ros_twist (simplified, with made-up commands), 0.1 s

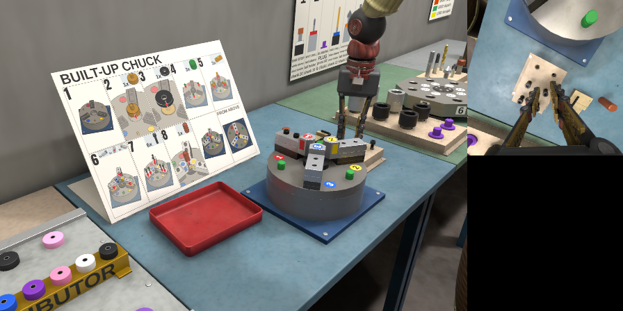R 542 34 65, 0 0 -100, 74 68 0, 24. Camera -93 780 507, 75 -47 -47, -53 -85 1

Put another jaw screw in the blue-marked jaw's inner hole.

twist: {linear: {x: 0.000, y: 0.000, z: 0.000}, angular: {x: 0.00, y: 0.00, z: 0.00}}
gripper: {position: 0.000}
